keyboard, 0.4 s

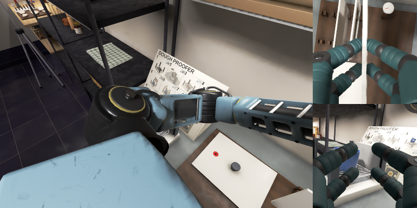R 25 495 116, -9 -29 95, 99 -13 5, 16, tips 18 -16 131, 19 16 131, -19 16 131, -19 -16 131. L 369 347 7, 38 87 -32, -65 0 -76, 0, tips 19 7 130, 19 -8 131, -19 -7 131, -19 8 131. Base. Head 69 49. Camera 663, 0 75 66, 100 0 0

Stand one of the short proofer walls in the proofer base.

B -63 47 12.4
